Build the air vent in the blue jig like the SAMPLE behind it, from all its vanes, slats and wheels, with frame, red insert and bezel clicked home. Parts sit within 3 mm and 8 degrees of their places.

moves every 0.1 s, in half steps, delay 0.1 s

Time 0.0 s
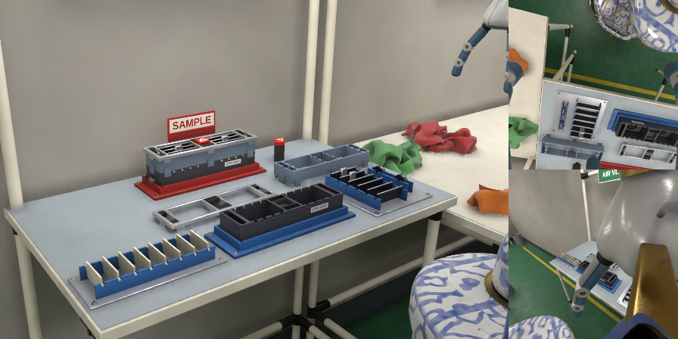C522 R613558517501600500406501466142t500418647i571541647m429541647e638506439

hold
B502501502
B509502508
B518504516
B527506524
B534508530
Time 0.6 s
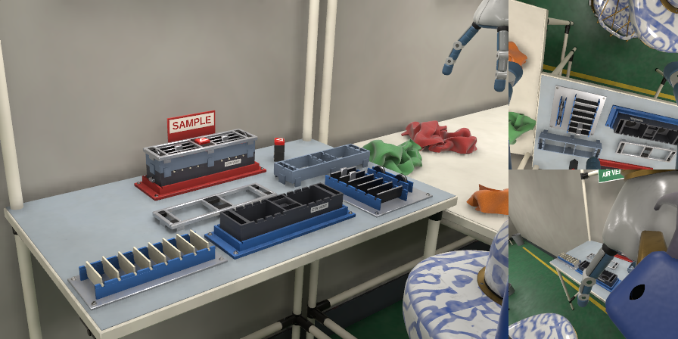C522 R606558522501600500408501462142t500418647i571541647m429541647e634506446

B539509535
B543511539
B545511541
B546511542
B544511540
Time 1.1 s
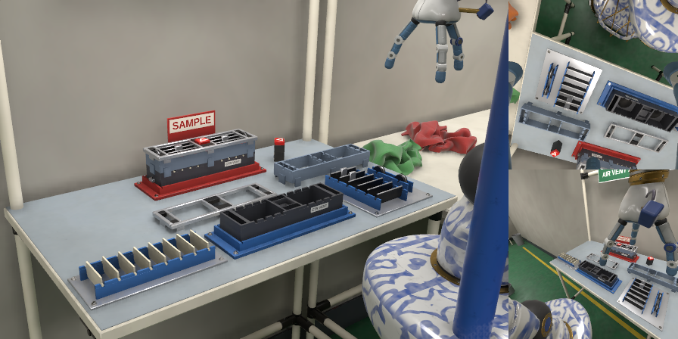C522 R580558538501600500414501449142t500418647i571541647m429541647e618506467

B541511538
B535509532
B529507527
B522505520
B513503512
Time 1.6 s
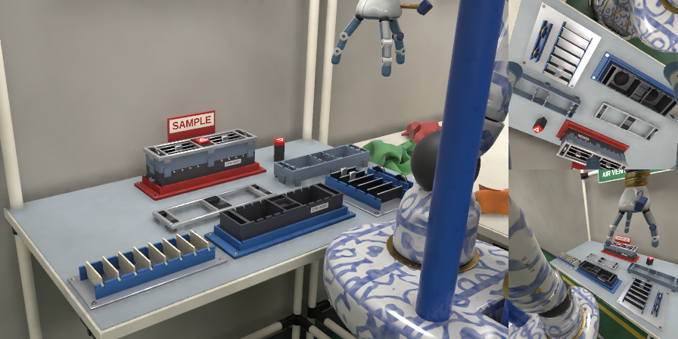C522 R557558548501600500420501440142t500418647i571541647m429541647e603506481

hold
hold
hold
hold
R481514488t500502500i499499500m501499500
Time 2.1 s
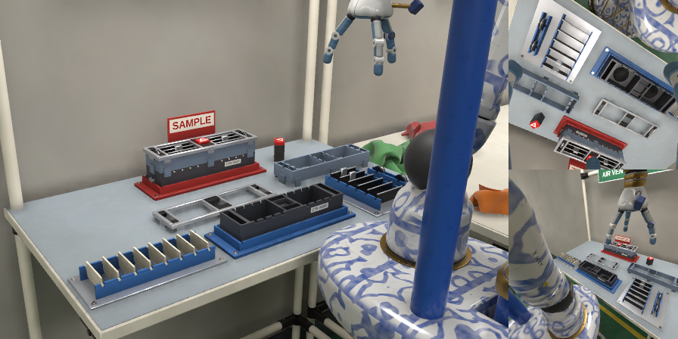C522 R556558549501600500420501439142t500418647i571541647m429541647e602506482

R462528472t500507500i494497500m506497500
R443540461t500512500i490494500m510494500
R436546456t500511500i490495500m510495500
R431550453t500509500i491495500m509495500
R428550452t500506500i491495500m509495500
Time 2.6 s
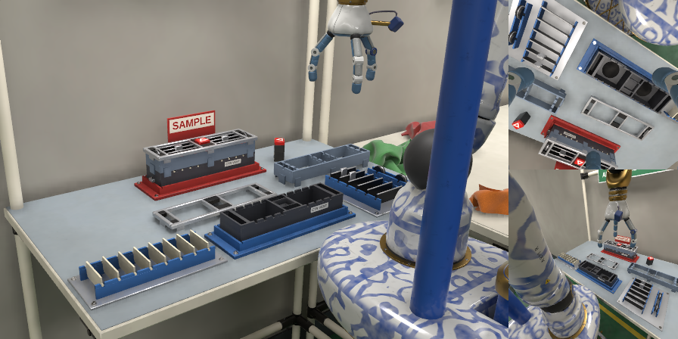C522 R542568539501600500420501440121t500432647i559534647m441534647e600505482

R428550450t500505500i491494500m509494500
R428550452t500505500i491495500m509495500
R430550451t500506500i491495500m509495500
R428550452t500507500i491495500m509495500
R428550452t500508500i490494500m510494500
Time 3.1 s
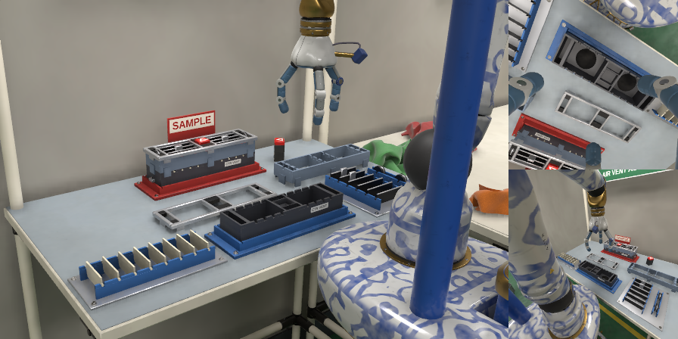C522 R523582526501600500420501439095t500441647i546527647m454527647e590503482

R428550452499502502500t500508500i490494500m510494500
R428550452t500508500i490494500m510494500
R428550452t500508500i490494500m510494500
R428550452t500508500i489494500m511494500
R428550452t500511500i489493500m511493500
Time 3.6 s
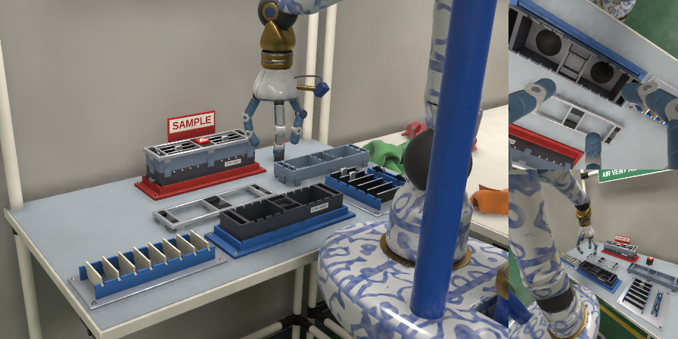C522 R505595513501600500420501440064t500453647i532518647m468518647e573502482

R429550454t500512499i489493499m511493499
R429550454t500513499i488493499m512493499
R428550452t500513500i489494500m511494500
R426550452t500512500i491495500m509495500e424518477
R426550452t500511500i495498500m505498500
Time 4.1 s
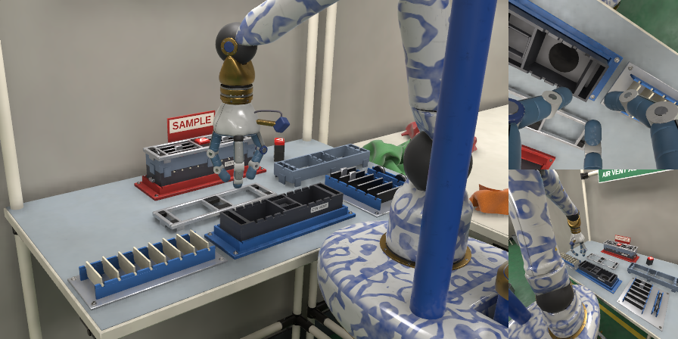C522 R487609501501600500420501440027t500472647i516509647m484509647e553505478

R429548454t500512500i497498500m503498500
R439540461t500501500i496498499m504498499
R451532469t500503498i492495496m508495496
R473518482t500504500i500500499m500500499
Rt500504499i499499499m501499499
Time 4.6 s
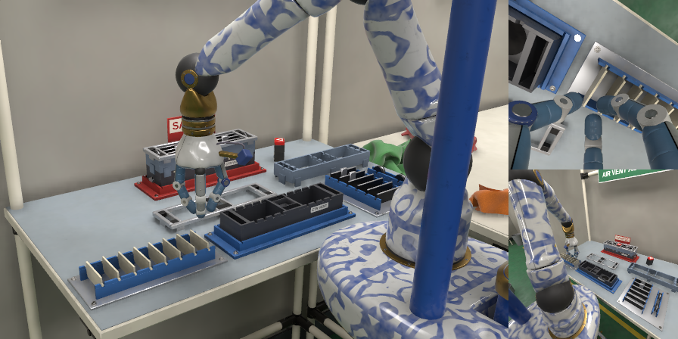C522 R473619491501600500420501440011t500482646i510506645m490506645e539511474

Rt500505499i497498499m503498499
Rt500501501i503501502m498501502
R499502502t500500501i501501501m499501501
R497520503i504503502m496503502
R493540504t500501500
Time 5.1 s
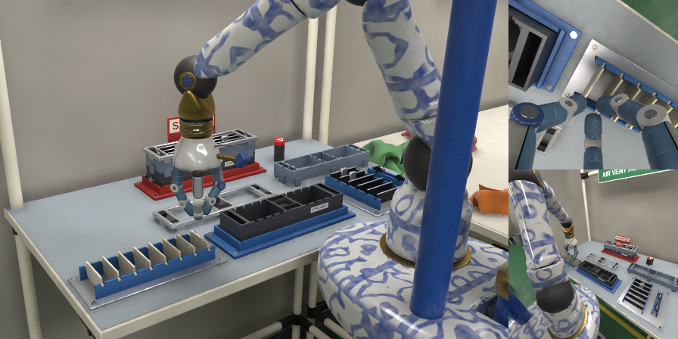C522 R473620491500600500420500440012t500484646i511506646m489506646e538512474

R493550504
R497550503
R500542502m499500500
R500530500
R500516500
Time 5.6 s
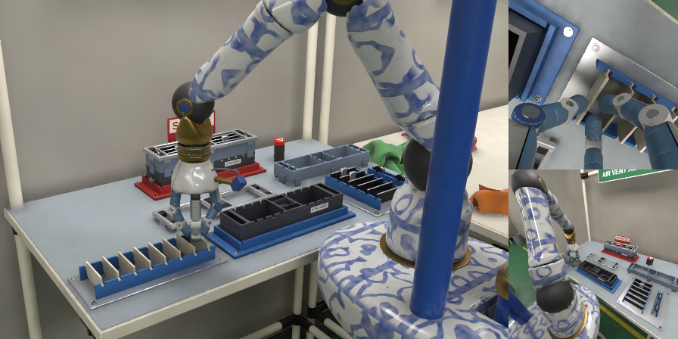C522 R472632492501600500420500440014t500485646i513508647m487508647e531516474

hold
hold
hold
Rt500505500i496497500m504498500
hold
Ri496497500m504498500
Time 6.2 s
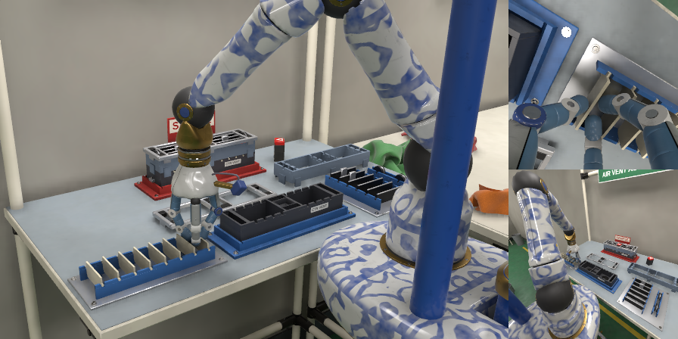C522 R472633492500600500420500440007t500489647i510506647m490506647e530516474

Rt500501500i495497500m504497500
Rt500499500i495497500m505497500
Ri494497500
Rt500502499i498498498m502499499
Rt500504498i496498497m503498497
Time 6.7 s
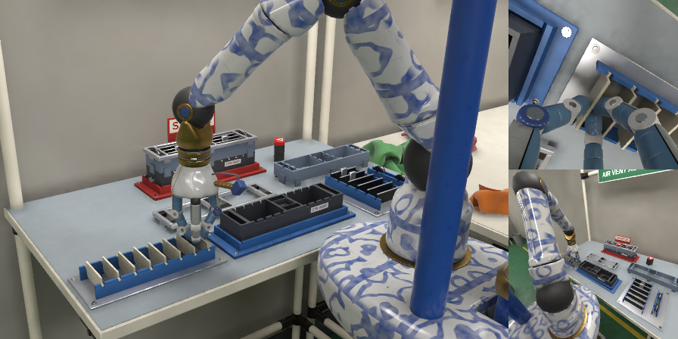C522 R472632492500600500420500440003t500487647i507504648m493504647e530516474

R500488500i497498497
R500466500t500504499i496497498
R502446500
R502434501m503498499
R511436510502502500500
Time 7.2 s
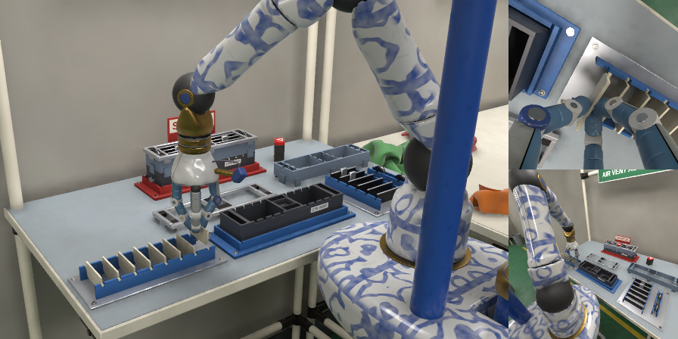C522 R472621492500600500420500440002t500488647i506504647m493505647e536512474

R528448520503502497500
R550462535504500493500e540480504
R571472553504500493500e548480509
R586480563506500490500
R593486568506500490500
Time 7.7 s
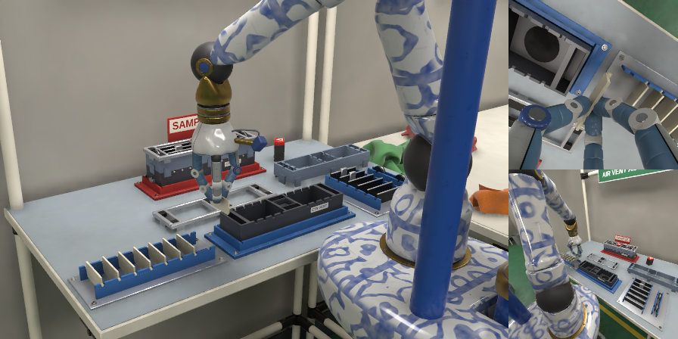C522 R486613503505600503420506441002t500488647i506504647m493505647e548507477

R593492568508500490500
R593496568508500490500
R593498568508500490500
R593500570507500488500
R593502570507500488500
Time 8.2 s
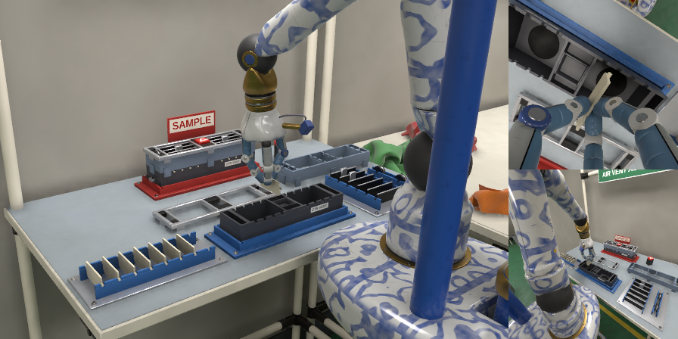C522 R510611521512599509420515441002t500488647i506504647m493505647e561503481

R593504570508500490500
R588508565506500492500
R578516559506500492500
R559524545504500493500
R533530525
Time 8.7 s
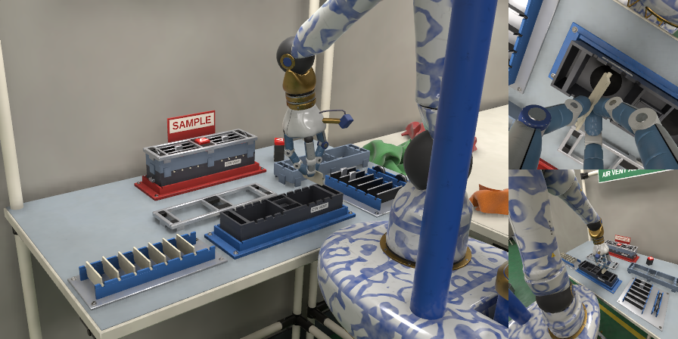C522 R531615536519597513422523442002t500488647i506504647m493505647e566503484

R515524511
R505512503
hold
hold
R499516504503500497500
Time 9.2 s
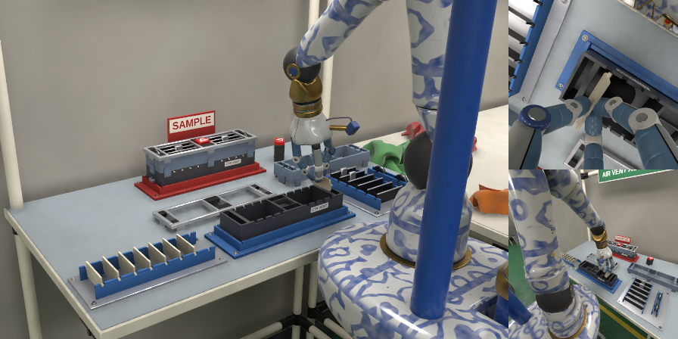C522 R533618538520597514422524442002t500488647i506504647m493505647e564503484

R499530506505500495500
R499532504
R500524500e468506497
R502518500e475506498
R500516500
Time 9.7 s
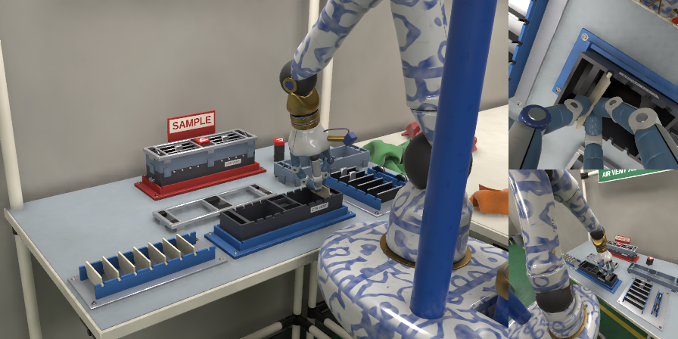C522 R533625538522596516423527443002t500488647i506504647m493505647e555505485

hold
hold
hold
Rt500502499i498499499m502499499
Rt500501500i499500500m501500500
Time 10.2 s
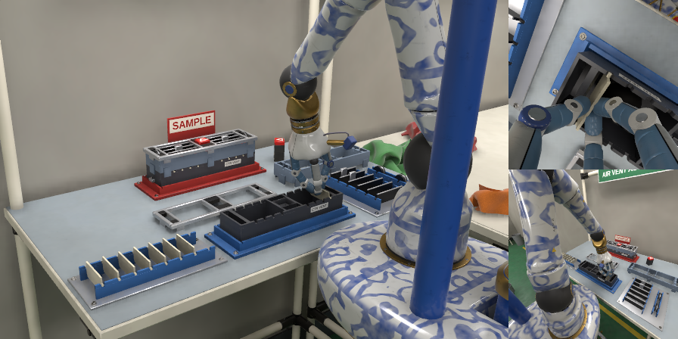C522 R533626539522596516423527443002t500488647i506504647m493505647e554505485

Rt500499500i501500500m499500500
Rt500498500i502501500m498501500
Rt500497500i502501500m497501500
R500500500t500497500i503501500
Rt500495500i506503500m496502500
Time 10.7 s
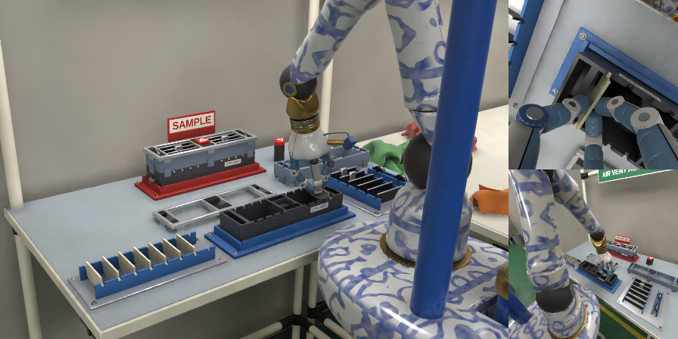C522 R533626539522596516423527443008t500486647i508506648m490506647e554505485

Ri505502499
Rt500499499
Rt500502500
R500490500
R500472500t500502500
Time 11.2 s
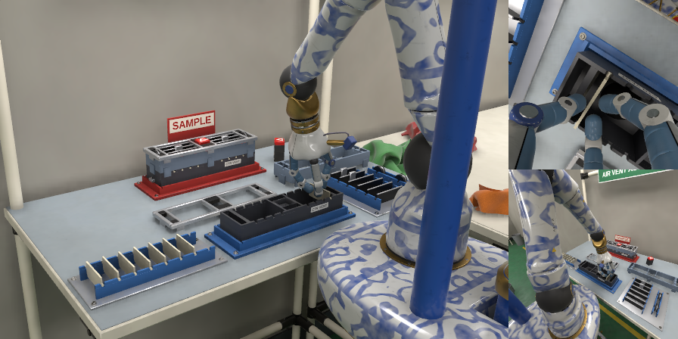C522 R533625539522596516423527443014t500484647i513508647m487508647e554505485

R494462493
R482464486
R460474471499500502500
R435480452495500505500
R419488438494500508500
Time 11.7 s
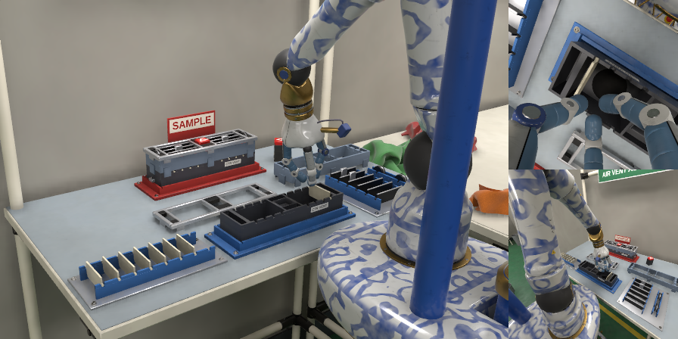C522 R525617532520597515422525443014t500485647i513508647m487508647e560504483

R409494432494500508500
R407500432492500508500
R409502432492500510500
R407504430493500512500
R407504430493498512500
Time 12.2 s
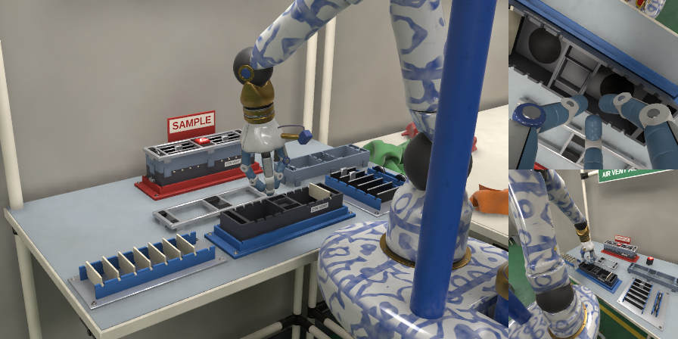C522 R501617514513599510421516441014t500485647i513508647m487508647e552506479

R407506432490498511500e453516479
R407508432490500511500
R407510430493500512500
R409514432493500512500
R414520437492500510500
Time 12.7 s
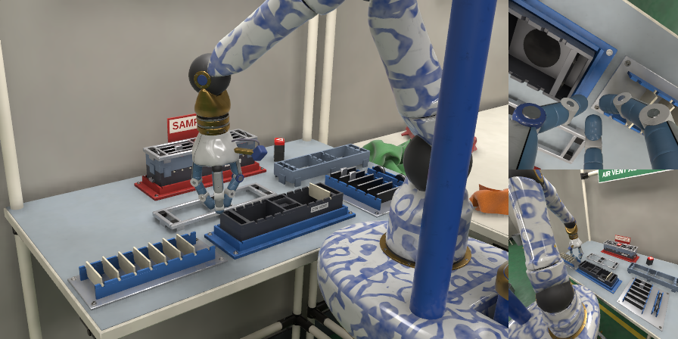C522 R475620494504600503420504440014t500485647i513508647m487508647e539511474

R425526446494500508500
R448534463496500507500
R473542482
R490544494
R498540500
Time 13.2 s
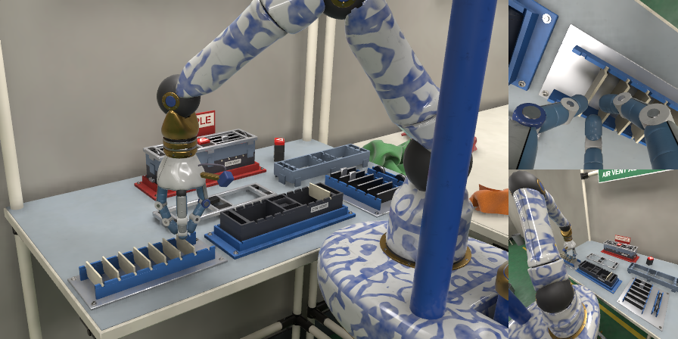C522 R466629487501600500420501440014t500485647i513508647m487508647e529517472

R500528500
R500512500
hold
hold
Rt500505500i496497500m505497500
hold
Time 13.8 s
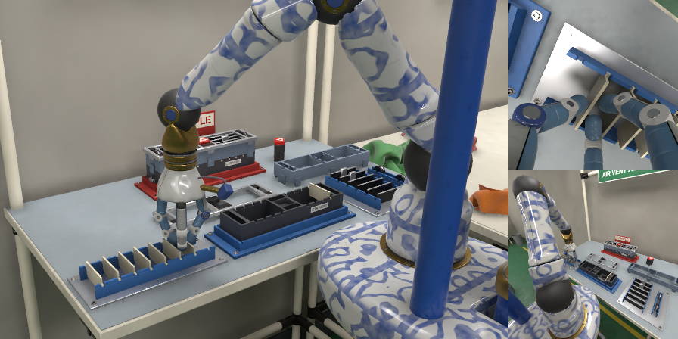C522 R466632487500600500420500440014t500485647i513508647m487508647e527518472

Rt500506500i496497500m505497500
Rt500501500i495497500m506496500
Ri495497499m506496499
Rt500500499i494497499
Rt500504498i497498498m504497497
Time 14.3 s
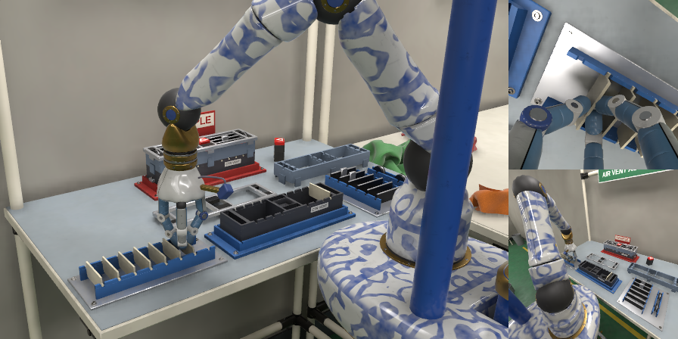C522 R466632487500600500420500440003t500488648i508505647m494504648e527518472

Rt500506498i497498498m504497497
R500490500
R500470500
R502452500e523484494
R502440501t500504498
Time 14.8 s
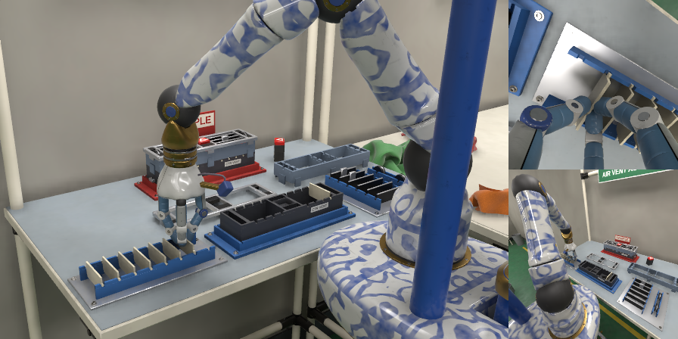C522 R466627487500600500420500440002t500489648i508505647m494504648e530516472

R510440508498500500500
R525450519497500503500
R545462534495500505500
R566472550496500507500
R579480561496500507500
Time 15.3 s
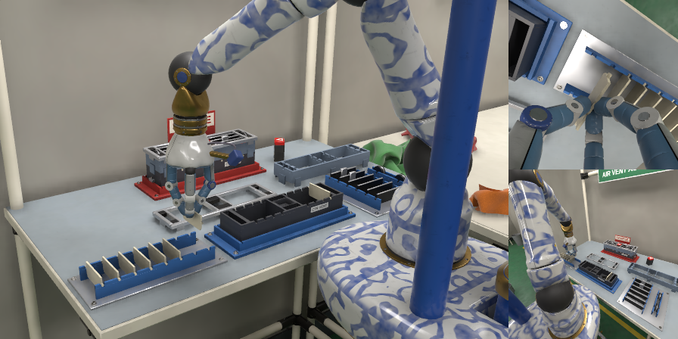C522 R472616492497600497420496440002t500489647i508505647m494504648e543509476

R586486563494500508500
R588492565493500506500
R588496565493500506500
R588498565494500508500
R588500565494500508500
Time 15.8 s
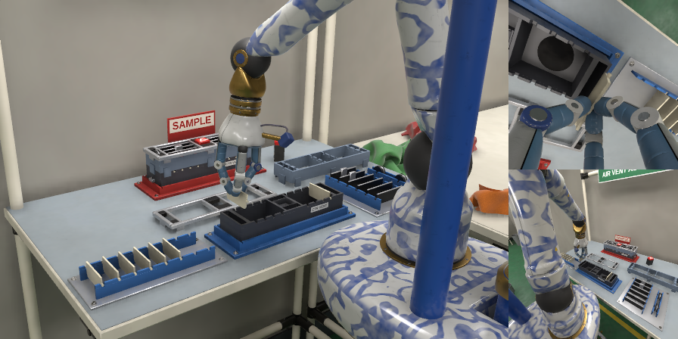C522 R494613509489599491421486441002t500489647i508505647m494504648e562503482

R588502565494500508500
R586504565496500507500
R581510562495500505500
R573516554497500503500
R553524540499500502500
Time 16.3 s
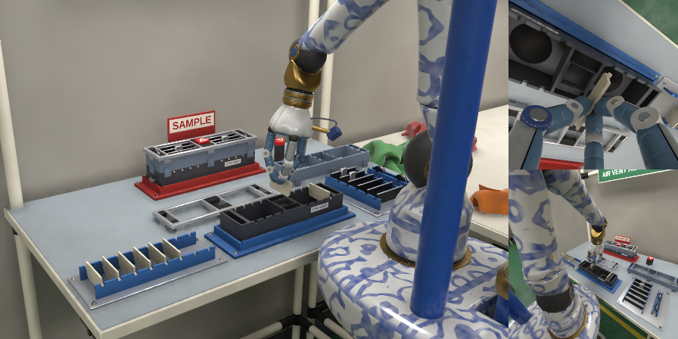C522 R518615526481597486422476442002t500489647i507505647m494504648e569502485

R530528523
R511524510
R503512503
hold
hold
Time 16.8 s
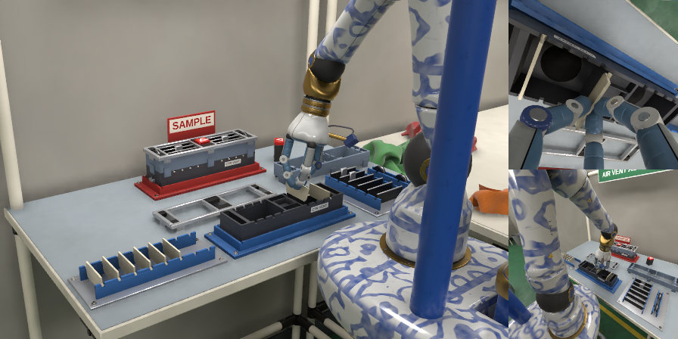C522 R522619530480597486422476442002t500489647i507505647m494504648e566503487

hold
R498512500
R498522500498498500500
R498524500
R500518500
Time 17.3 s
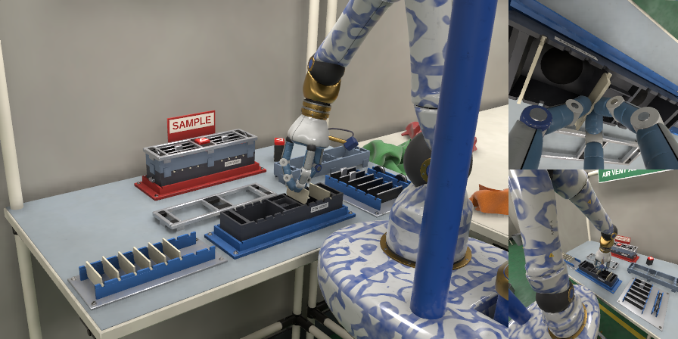C522 R522622530481597485423475441002t500489647i507505647m494504648e562504489

R500514500
R500512500e482504500
Re487504499
hold
hold
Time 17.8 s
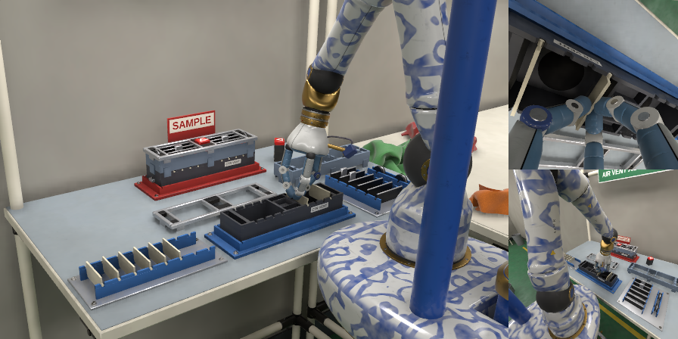C522 R522625530481597484423475441002t500489647i507505647m494504648e559505489

hold
Rt500503499m503497498
R500500500t500501499i499499499m501499499
Rt500499500i501500500m499500500
Rt500499500i501501500m499501500
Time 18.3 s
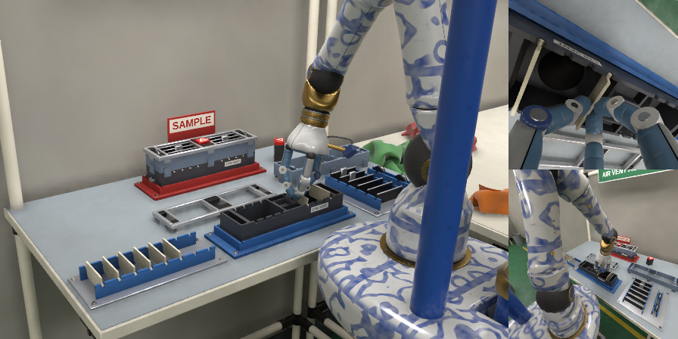C522 R522625530481597485423475441003t500488648i508505647m493505648e559505489

Rt500498500i502501500m498501500
Rt500498500i503501500m498501500
Rt500495500i505503500m494503500
Rt500497499i504502500m494503499
Rt500499499m496502499
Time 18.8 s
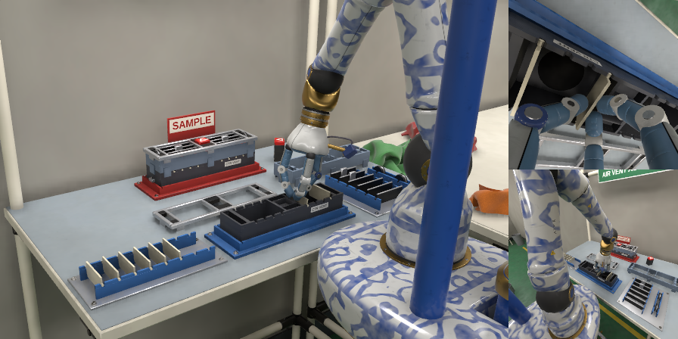C522 R522625530481597485423475441013t500483648i512507647m489507647e559505489

Rt500501499
R500496500m499500500
R500482500t500501500
R500466498
R492462494
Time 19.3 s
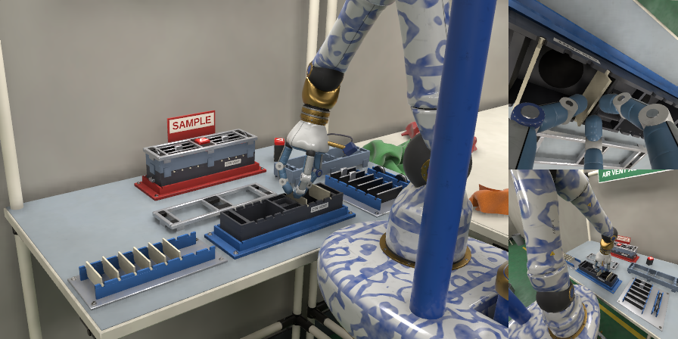C522 R522622529480597485423475441014t500485647i513508647m487508647e563504488

R478468485
R455476466501500496500
R434484448502500493500
R419492440506500492500
R412498435506500492500
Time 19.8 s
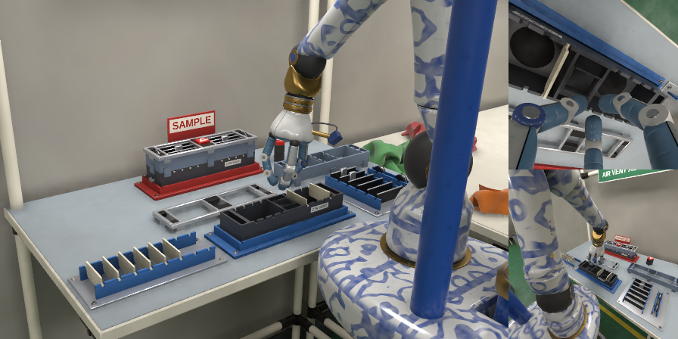C522 R509616520485598487422480441014t500485647i513508647m487508647e565503484

R409500434506500492500
R411504431504500493500
R411506433505500495500
R411508433507502494500e435518471
R411508433506502492500
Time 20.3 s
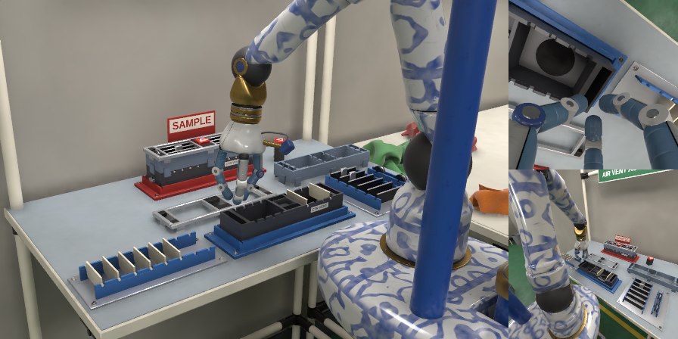C522 R486617502492599494421490440014t500485647i513508647m487508647e551506479

R411510433506500492500
R410514436507500494500
R414520437505500495500
R427526446503500495500
R444530458503500497500
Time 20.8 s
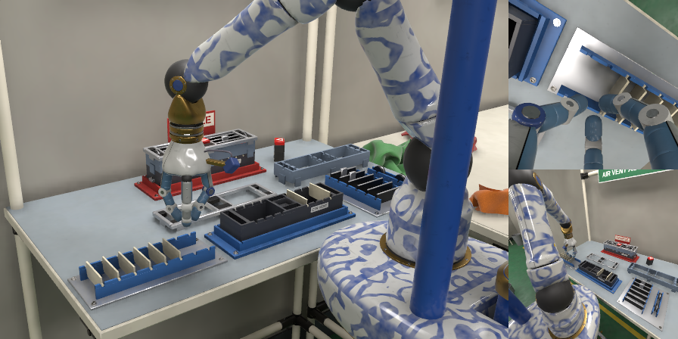C522 R464622486500600499420499440014t500485647i513508647m487508647e532515471

R468536477502500500500e462530479
R487542491
R496540499
R500532502
R500518500
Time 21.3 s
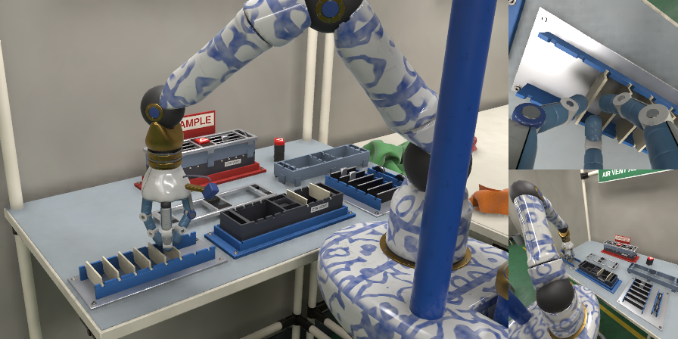C522 R460632483500600500420500440014t500485647i513508647m487508647e524521468

hold
R500500502
hold
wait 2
Rt500505500i495497500m504497500
hold
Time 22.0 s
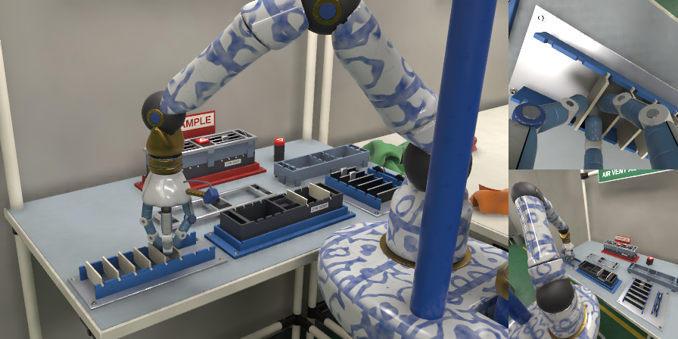C522 R460633483500600500420500440014t500485647i513508647m487508647e524521468

Rt500505500i495497500m505497500
Rt500501500i494497500m505497500
Ri494496499m505497499
Rm506496499
Rt500505498i496497497m503498498
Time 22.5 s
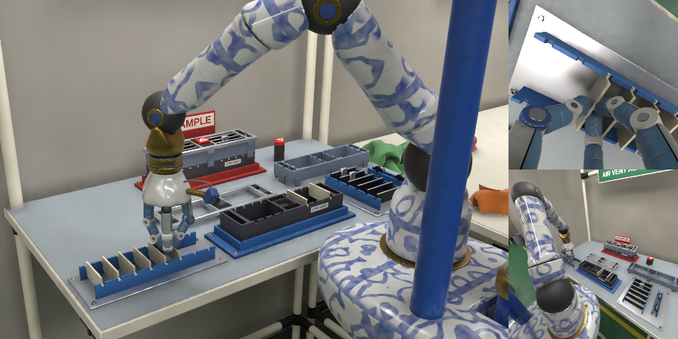C522 R460632483500600500420500440003t500488648i507504648m492505647e524521468

Rt500505498i497498497
R500488500
R500466500
R502448500
R504440501
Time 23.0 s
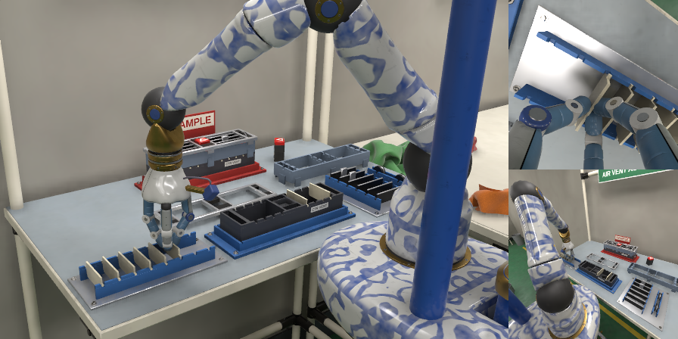C522 R460627483500600500420500440002t500489647i507505647m493505647e527519468

R517444510
R535454524
R556464542
R576472557
R589478567
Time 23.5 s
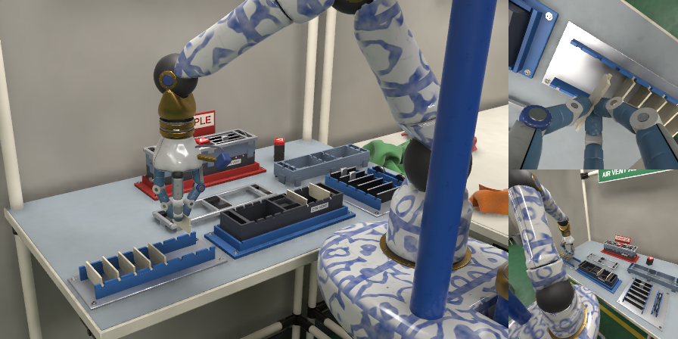C522 R468616489499600500420500440002t500489647i507505647m493505647e539511473

R591484568
R591490568
R593492570
R593494568
R593494570
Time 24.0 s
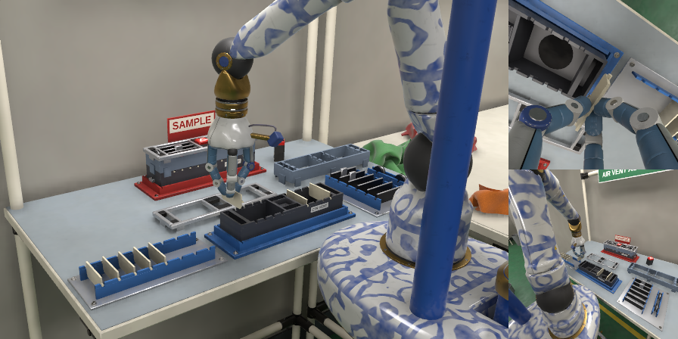C522 R492612507499600500420499440002t500489647i507505647m493505647e557504480

R591496568
R593498570
R593500570
R593504570
R586510565
